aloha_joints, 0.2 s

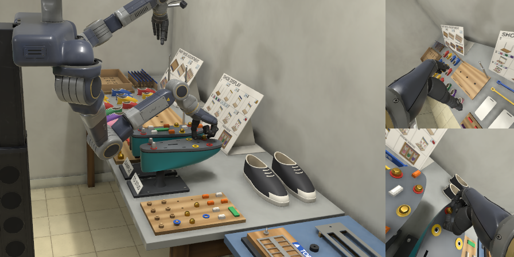R joints -56 41 38 87 -32 -79 5, 552 13 152, 5 -1 -100, 100 8 5, 11, tips 18 28 106, 18 64 108, 7 43 67, -10 42 59, -22 41 53. L joints 56 100 -57 54 44 -104 53, 539 559 429, -1 0 -100, -34 -94 0, 96, tips 15 12 123, 21 -106 124, 4 -106 125, -13 -107 122, -28 -104 102. Torso joints 644. Base. Camera -42 -1451 753, 33 88 -33, 94 -33 6
[0.979, 1.746, -0.999, 0.948, 0.760, -1.811, 0.933, 1.00, 0.015, 0.012, 0.123, 0.021, -0.106, 0.124, 0.004, -0.106, 0.125, -0.013, -0.107, 0.122, -0.028, -0.104, 0.102, -0.969, 0.720, 0.671, 1.517, -0.562, -1.377, 0.093, 0.11, 0.018, 0.028, 0.106, 0.018, 0.064, 0.108, 0.007, 0.043, 0.067, -0.010, 0.042, 0.059, -0.022, 0.041, 0.053, 0.644, 0.000, 0.000, 0.000]

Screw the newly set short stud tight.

[0.978, 1.748, -0.999, 0.946, 0.761, -1.810, 0.932, 1.00, 0.015, 0.012, 0.123, 0.021, -0.106, 0.124, 0.004, -0.106, 0.125, -0.013, -0.107, 0.122, -0.028, -0.104, 0.102, -0.816, 0.731, 0.685, 1.509, -0.141, -1.455, -0.503, 0.10, 0.018, 0.029, 0.106, 0.018, 0.065, 0.108, 0.007, 0.043, 0.073, -0.010, 0.041, 0.064, -0.022, 0.040, 0.057, 0.644, 0.000, 0.000, 0.000]
